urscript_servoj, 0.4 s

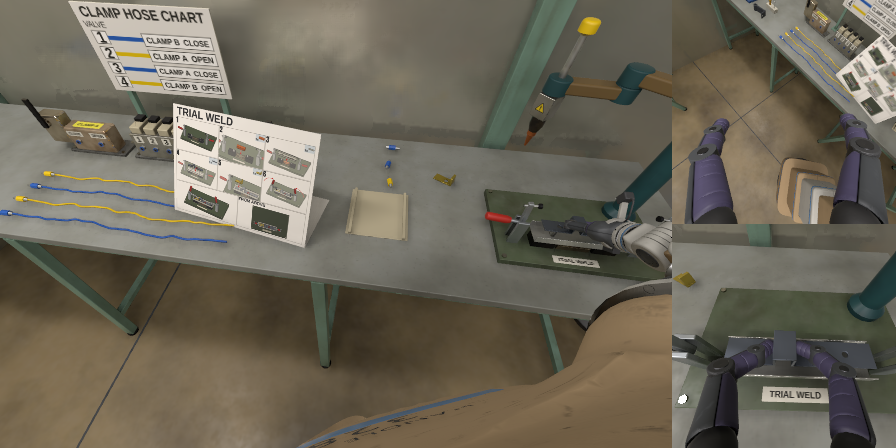R joints -25 45 41 56 -28 -5 135, 244 -802 957, 61 -46 -64, -60 -80 0, 19, tips 0 -18 145, 0 18 146. L joints 44 120 -10 140 -62 13 -115, 325 443 1352, 68 1 -73, 20 -97 17, 126, tips 0 75 146, 0 -74 147. Torso joints 693. Base. Head -28 50. Camera 79 -38 1558, 57 -30 -77, -47 -88 0
servoj([-0.4298, 0.7836, 0.7119, 0.9855, -0.4880, -0.0853, 2.3601]) # right
rq_move(216) # right
set_thumb([0.000, -0.018, 0.145]) # right
set_index([0.000, 0.018, 0.146]) # right
servoj([0.7737, 2.1015, -0.1746, 2.4413, -1.0740, 0.2284, -2.0008]) # left
rq_move(0) # left
set_thumb([0.000, 0.075, 0.146]) # left
set_index([0.000, -0.074, 0.147]) # left
set_torso([0.693])
set_base([0.000, 0.000, 0.0000])
set_head([-0.4887, 0.8712])

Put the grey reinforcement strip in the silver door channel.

servoj([-0.4322, 0.7792, 0.7130, 0.9968, -0.4860, -0.0929, 2.3611]) # right
rq_move(246) # right
set_thumb([0.000, 0.003, 0.135]) # right
set_index([0.000, -0.014, 0.129]) # right
set_base([0.000, 0.000, -0.0001])
set_head([-0.4874, 0.8710])
